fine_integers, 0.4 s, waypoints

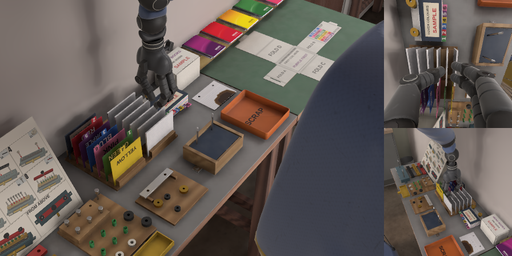R 808 -26 970, -1 0 -100, -96 -28 1, 12, tips 0 -18 177, 15 16 178, -15 16 178. Base. Camera -295 657 2028, 59 -44 -67, -59 -81 0
80758,-2594,97024,25091,-18860,-81,1187,0,-1788,17651,1517,1648,17831,-1517,1649,17831,0,0,0

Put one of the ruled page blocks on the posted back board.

77884,-1527,93195,25165,-18748,-87,1143,0,-1771,17644,1517,1616,17845,-1517,1617,17846,3,-5,-2
